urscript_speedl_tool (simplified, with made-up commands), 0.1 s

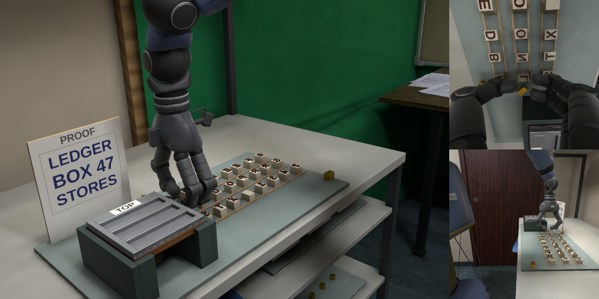R -99 377 709, 0 100 1, 63 0 -78, 22, tips 0 -23 158, 15 21 160, -15 22 160. Base. Camera 421, -2 37 93, 100 5 0

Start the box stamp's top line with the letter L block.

speedl(in_tool([-0.007, -0.011, 0.040, 0.00, 0.00, 0.00]), a=5)
rq_move(217)
set_thumb([0.000, 0.000, 0.000])
set_index([0.000, 0.000, 0.000])
set_middle([0.000, 0.000, 0.000])
set_base([0.000, 0.000, 0.00])
